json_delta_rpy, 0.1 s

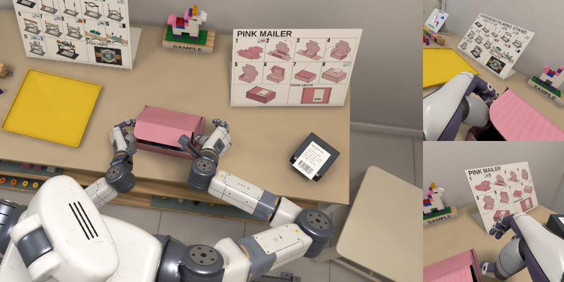R 507 -138 171, 49 42 -76, 76 -64 13, 53, tips 15 13 124, 24 81 125, 6 81 125, -10 40 66, -21 39 59. L 496 105 108, 79 -32 -53, -44 -89 -12, 0, tips 17 -38 124, 25 -56 126, 6 -51 123, -10 -43 56, -22 -41 51. Base. Camera 48 -254 1330, 34 8 -94, 23 -97 0

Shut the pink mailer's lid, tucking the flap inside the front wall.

{"right": {"position": {"x": 3.1, "y": 6.3, "z": 5.5}, "rotation": {"roll": -2.2, "pitch": 2.4, "yaw": 2.8}, "grip": 0.56}}
